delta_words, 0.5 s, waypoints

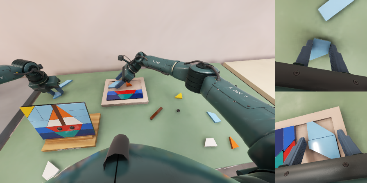R -124 422 490, -71 70 -7, -9 1 100, 68. L -468 441 420, -6 97 25, 97 0 23, 37. Base. Head -8 46. Camera 460, 0 72 70, 100 0 0

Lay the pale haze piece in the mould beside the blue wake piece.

R right 2 up 15 away 1 tipaway 1 close 29 L right 2 up 16 close 9 B500500500
